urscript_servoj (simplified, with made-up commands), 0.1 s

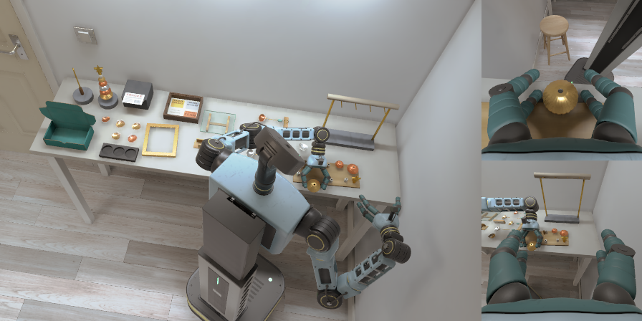R joints -16 23 69 144 -76 93 -116, 332 -331 272, 76 56 -34, 59 -81 0, 112, tips 19 -66 131, 19 66 131, -19 66 131, -19 -66 131. L joints 59 4 -68 58 104 -95 -7, 389 -79 27, -64 -43 -63, -56 83 0, 63, tips 19 40 131, 19 -40 131, -19 -40 131, -19 40 131. Torso joints 692. Base. Camera -563 -292 1608, 45 28 -85, 61 -79 6
right: servoj([-0.2728, 0.4028, 1.1983, 2.5079, -1.3263, 1.6149, -2.0160])
right: rq_move(0)
right: set_thumb([0.019, -0.066, 0.131])
right: set_index([0.019, 0.066, 0.131])
right: set_middle([-0.019, 0.066, 0.131])
right: set_ring([-0.019, -0.066, 0.131])
left: servoj([1.0268, 0.0691, -1.1945, 1.0048, 1.8208, -1.6495, -0.1206])
left: rq_move(110)
left: set_thumb([0.019, 0.040, 0.131])
left: set_index([0.019, -0.040, 0.131])
left: set_middle([-0.019, -0.040, 0.131])
left: set_ring([-0.019, 0.040, 0.131])
set_torso([0.692])
set_base([0.000, 0.000, 0.0000])

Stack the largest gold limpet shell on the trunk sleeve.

right: servoj([-0.2729, 0.4026, 1.1971, 2.5074, -1.3271, 1.6144, -2.0166])
left: servoj([1.0220, 0.0586, -1.1901, 0.9730, 1.8293, -1.6571, -0.1415])
left: rq_move(109)
left: set_ring([-0.019, 0.041, 0.131])
